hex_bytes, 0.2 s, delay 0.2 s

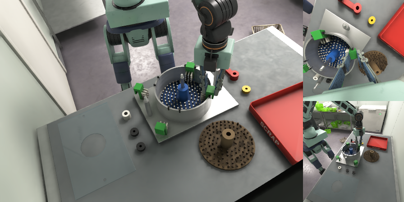R 103 611 488, 0 100 0, 94 0 -35, 25. Base. Camera 1578, -12 80 59, 99 14 0

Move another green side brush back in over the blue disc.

800800800800800800E27800800800
